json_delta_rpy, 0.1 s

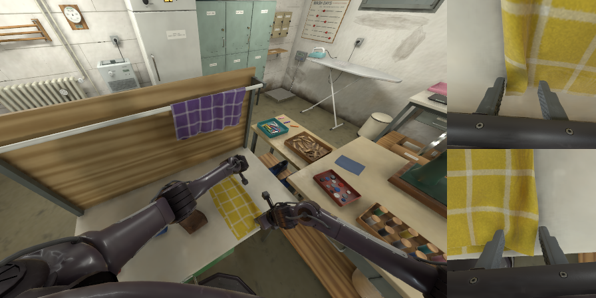R 429 -123 827, 29 24 -93, 62 -78 0, 45. L 665 61 825, 37 30 -88, -62 78 1, 45. Base. Head 9 45. Camera 137 10 1550, 70 11 -71, 15 -99 0

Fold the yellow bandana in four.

{"right": {"position": {"x": -1.2, "y": 1.3, "z": 4.7}}, "left": {"position": {"x": -2.0, "y": 0.7, "z": 5.1}}}
